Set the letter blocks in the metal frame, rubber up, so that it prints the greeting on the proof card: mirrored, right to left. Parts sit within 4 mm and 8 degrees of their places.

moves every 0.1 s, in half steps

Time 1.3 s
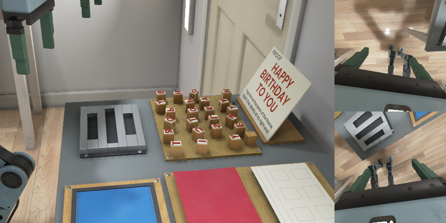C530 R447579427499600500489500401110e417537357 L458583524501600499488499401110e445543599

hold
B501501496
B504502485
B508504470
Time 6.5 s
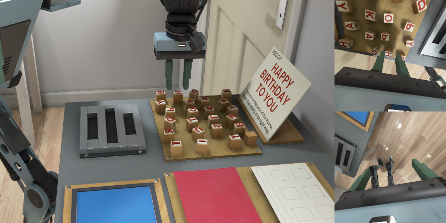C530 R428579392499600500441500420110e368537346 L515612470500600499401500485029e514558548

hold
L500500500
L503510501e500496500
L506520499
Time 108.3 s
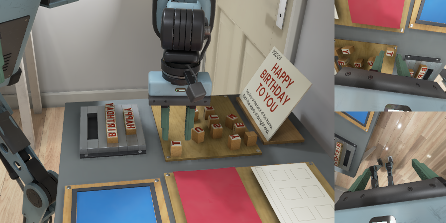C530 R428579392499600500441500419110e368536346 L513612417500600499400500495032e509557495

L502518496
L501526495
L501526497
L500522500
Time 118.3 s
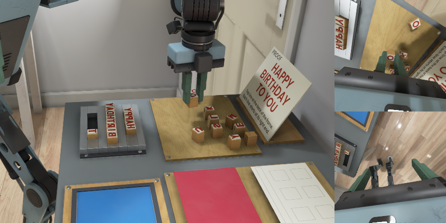C530 R428579392499600500441500420110e367536346 L522609450500600499593500537020e516557528

L472486491500452500500
L460494486500434500500
L449498484500420500500e500496484
L443498482500412500500e500494479
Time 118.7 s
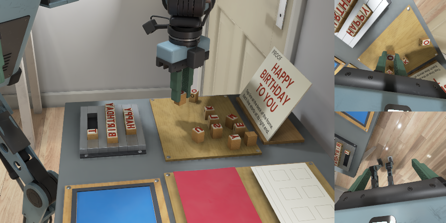C530 R428579392499600500441500420110e368536346 L514607448500600499567501574020e516556525

L442498480500408500500e499492478
L441498481500406500500
L441498481500406500500
L442500483501406502500
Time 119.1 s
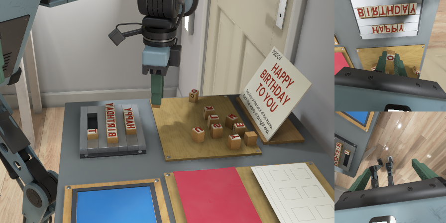C530 R428579392499600500441500420110e367535346 L501607444500600499505501600020e516555520

L443498482501406502500e497494471
L442500480500406500500e495490464
L441500481500406500500e494492466
L438500481500402500500e493494465
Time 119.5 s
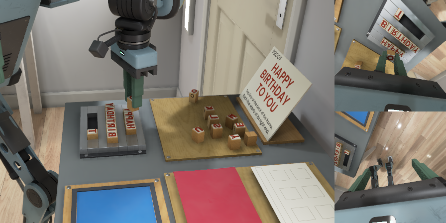C530 R428579392499600500441500420110e368535346 L489607440500600499440501580020e515554513

L440500480500402500500e492494463
L440502480500402500500e490500455
L443500482500408500500e489498458
L448502486501416502500e490494467
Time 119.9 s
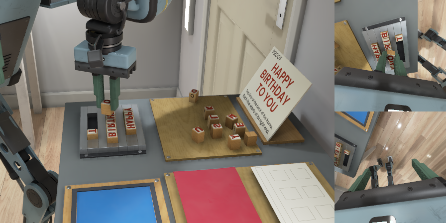C530 R428579392499600500441499419110e368536346 L476607436500600499402500522020e513553504

L461508488498434501500
L474528492500454500500
L486540496500474500500
L494538497
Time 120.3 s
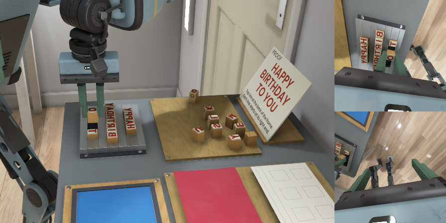C530 R428579392499600500441500420110e367535346 L470612434500600499401500485020e511555499

L497528499
L498512501500500500500
L500502500
hold
L500500500
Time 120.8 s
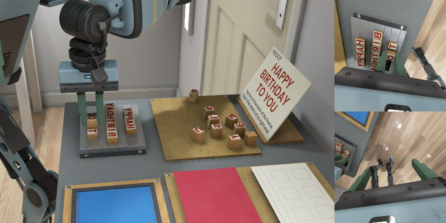C530 R428579392499600500441500420110e367535346 L469615434500600499401500484020e511557499

L500502500
L501506497
L500510496
L500514496
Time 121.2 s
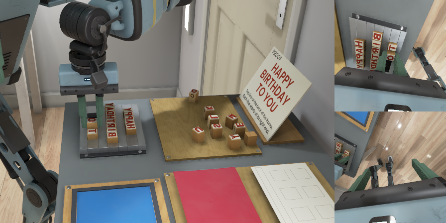C530 R428579392499600500441500420110e367535346 L469617433500600499401500484020e511558498

L500516496
L501514495
L501512495
L501508497
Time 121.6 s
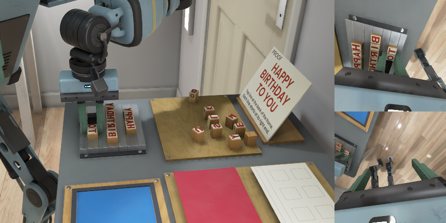C530 R428579392499600500441500420110e367535346 L469620432500600499401500484020e510560498

L500504500
hold
hold
L500502500500500500510
L500502500500500500508
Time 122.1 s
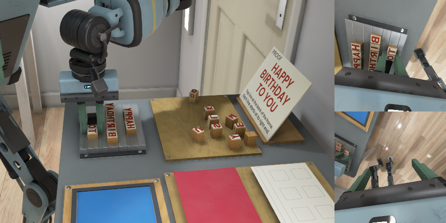C530 R428579392499600500441500420110e367535346 L469620432500600499401500484027e510560498

L500502500
hold
hold
hold
L500484500
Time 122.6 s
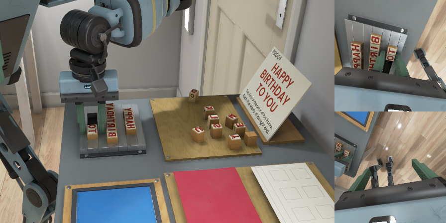C530 R428579392499600500441500420110e367535346 L469620432500600499401500484028e510560498

L504466500
L518456499
L534460499500498500500
L561472497e509482523
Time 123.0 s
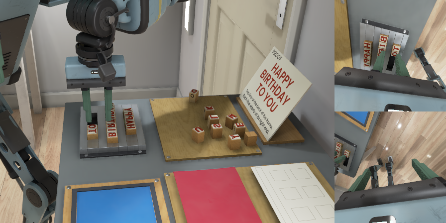C530 R428579392499600500441500419110e367535346 L474611432500600499401500484028e511556500

L586486496500496500500e511488531
L606492496500496500500e510496533
L618492496500496500500e508494534
L624498498500496500500
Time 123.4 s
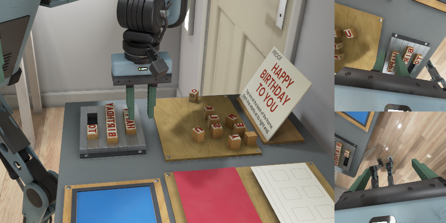C530 R428578392499600500441500419110e367535346 L498609431500600499402500481028e513554507

L624502498500494500500
L625502497
L624502495502496499500
L624506495502496499500
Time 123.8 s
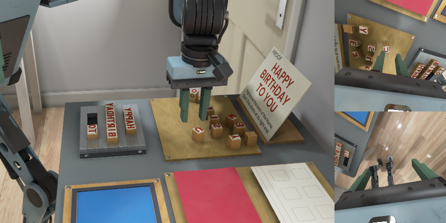C530 R428579392499600500441500420110e367535346 L525609430499600500403499478028e514555508

L623508496499496498500e494502469
L611508496499496498500e489500458
L596508495499496498500
L571510496
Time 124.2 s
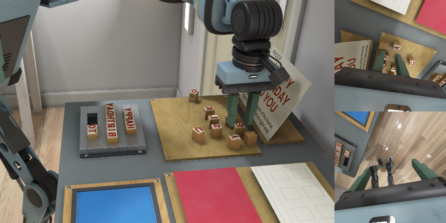C530 R428579392499600500441500420110e367535346 L548611430499600499403499475028e511556499

L545512497501498497500
L521506497
hold
hold
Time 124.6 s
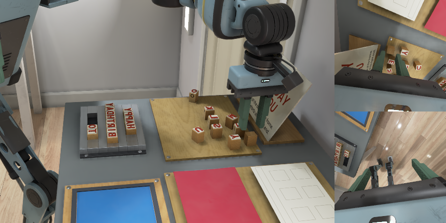C530 R428579392499600500441500419110e368535346 L552612430500600499403500474028e509558495

hold
L502508496500504500500
L505518493500508500500
L504526491
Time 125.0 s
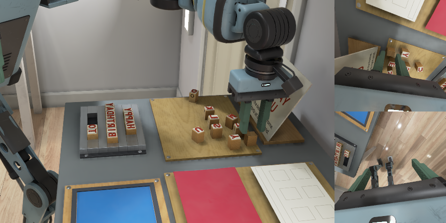C530 R428579392499600500441500420110e367535346 L552615429500600499403500477028e509559493

L501528495500504500500
L500522500
L500514500
hold
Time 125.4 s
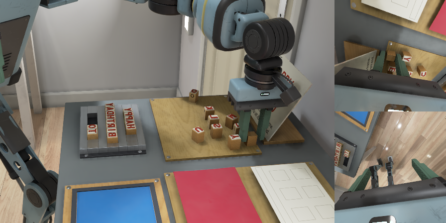C530 R428579392499600500441500420110e367535346 L553619428500600499402500479028e508561492

hold
L500500500500500500472
hold
hold
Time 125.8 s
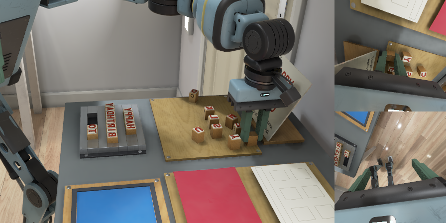C530 R428579392499600500441500420110e367535346 L553619428500600499402500479020e508561492

hold
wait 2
L500486500
L500470500
L497456499
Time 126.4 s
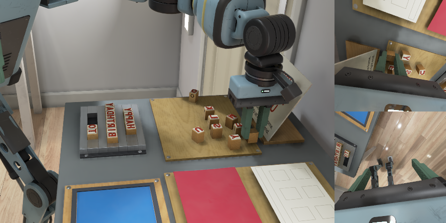C530 R428579392499600500441500420110e367535346 L553616428500600499402500479020e508560492

L493452500
L483460503
L470474504e513480530
L443486505
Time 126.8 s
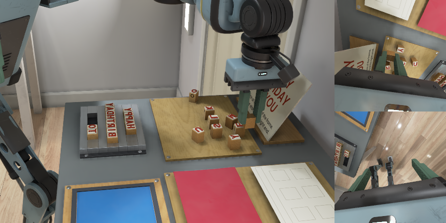C530 R428579392499600500441500419110e367536346 L549608429500600499402500479020e510555496

L415492510500502500500
L392494514
L377496516499502503500e514494548
L370498515499502503500e508490534
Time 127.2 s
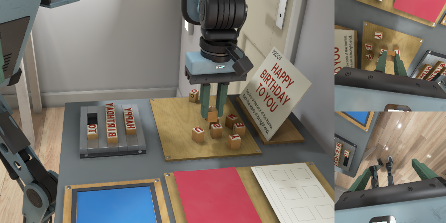C530 R428579392499600500441500419110e368536346 L527607431501600499402500480020e514554508

L369498514501502502500
L371498513501504502500
L374500513
L372500514498502501500
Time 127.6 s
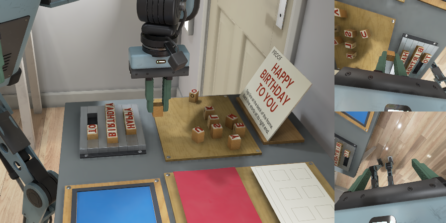C530 R428579392499600500441500420110e367536346 L500606434500600499402500482020e514553511

L374500513498502501500e495494480
L384500512e493490472
L399504510501502502500
L430518506
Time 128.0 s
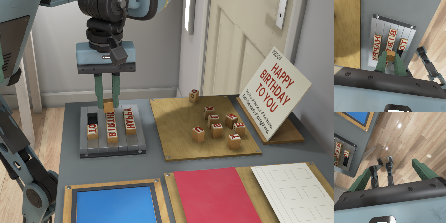C530 R428579392499600500441500420110e367535346 L475607437500600499401500483020e513552505

L456534505501502502500
L478540501
L488538500
L496522500
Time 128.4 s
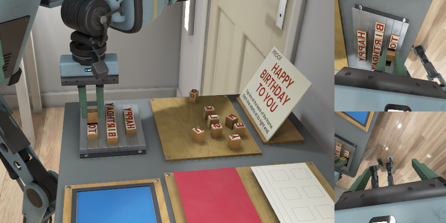C530 R428579392499600500441500419110e368536346 L469615438500600499401500484020e512557502

hold
hold
hold
L501502497
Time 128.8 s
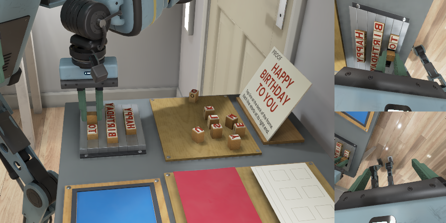C530 R428579392499600500441500419110e367536346 L469616438500600499401500484020e512557502

L501506495
L501512495
L501516497
L500516496
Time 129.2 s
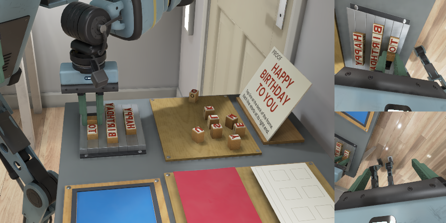C530 R428579392499600500441500420110e367536346 L469618437500600499401500484020e512558501

L501514495
L501510495
L501508497
hold
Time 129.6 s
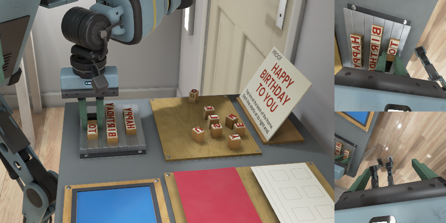C530 R428579392499600500441500419110e368536346 L469620436500600500401500484020e512560501

hold
L501502497500502500512
hold
hold
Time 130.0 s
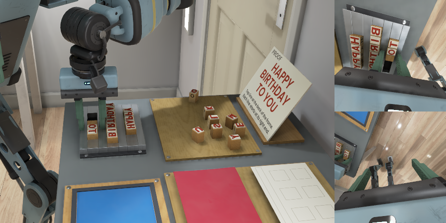C530 R428579392499600500441500420110e367536346 L469620436500600500401500485032e511560500

hold
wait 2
L502484499
L504466500e502474503
L515456498
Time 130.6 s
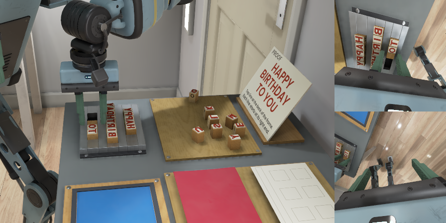C530 R428579392499600500441500420110e368536346 L469616436500600500401500485032e512557501

L529460495500498500500
L556472488
L580486486500498500500
L598492485500496500500
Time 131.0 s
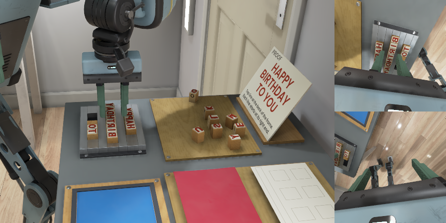C530 R428579392499600500441500420110e368536346 L483610434500600499401500483032e513554504

L607496482e505496520
L612498481500496500500
L613498480499496498500
L613502480499496498500
